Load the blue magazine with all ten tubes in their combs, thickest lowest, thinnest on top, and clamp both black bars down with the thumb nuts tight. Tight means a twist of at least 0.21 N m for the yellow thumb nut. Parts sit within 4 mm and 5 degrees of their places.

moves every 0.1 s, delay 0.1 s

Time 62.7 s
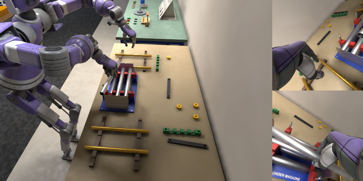C543 R463654451500600499597500478010t515529624i516563625m507545563r490542556e426586382 L487649525500600499414501550019t515477625i515429626m506456574r490460566e408591583

R498500524501491500500
R499499511
R500500503
R500500500
hold
R500501500
R500508499
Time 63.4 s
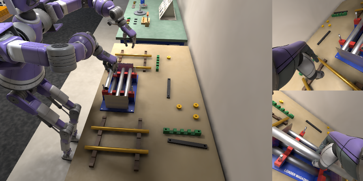C543 R462654460500600500599500489010t515529624i516563625m507545563r490542556e430587389 L487649525500600500414500550019t515477625i515429626m506456574r490460566e408591583

R500516499
R500524500500500499500
R500529500e502516504
R500529500t503517495i502484495r500501500e502515505
R500525500e501514504
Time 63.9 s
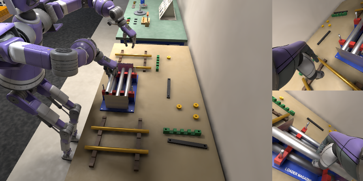C543 R462665460500600500599500489010t515529624i516563625m507545563r490542556e431593390 L487649525500600500414500550019t515477625i515429626m506456574r490460566e408591583

R500517500
R500510500
R499507500
R499506500
R499506500
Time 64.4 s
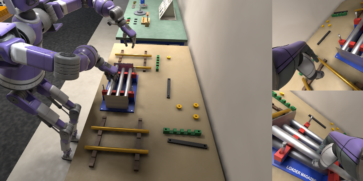C543 R462673460501600500599499489010t516529624i515563625m507544563r490543556e431598391 L487649525500600500414500550019t515477625i515429626m506456574r490460566e408590583

R500503500
hold
hold
hold
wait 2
R501499499
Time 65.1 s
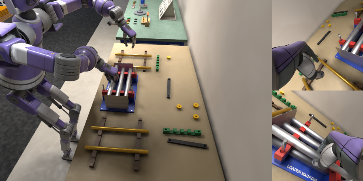C543 R462674460500600500599500489009t516530624i515563625m507544563r490543556e431599392 L487649525500600500414500550019t515477625i515429626m506456574r490460566e408590583

hold
hold
hold
R499500500
R498501501
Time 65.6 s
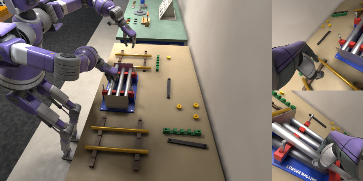C543 R462674460501600500599500489009t516530624i515563625m507544563r490543556e431599391 L487649525500600500414500550019t515477625i515429626m506456574r490460566e408590583

R498502501
R499503500
hold
hold
hold
R500503500 L499508506500497500500
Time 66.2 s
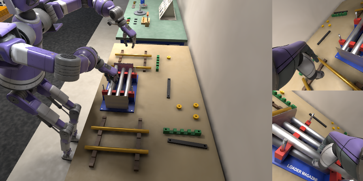C543 R462675460500600500599500489009t516530624i515563625m507544563r490543556e431600392 L487649525500600500414500550019t515477625i515429626m506456574r490460566e408590583

R500507500t501512496i502488496 L498518514500493500500
Rt500504499i500496499 L497530523500488500500
R500502500t500499500i500501500 L496539530501484500500
R500500500t500499500i500501500 L495543533500482500500
R500498500t500498500i500502500 L496540531500483500500
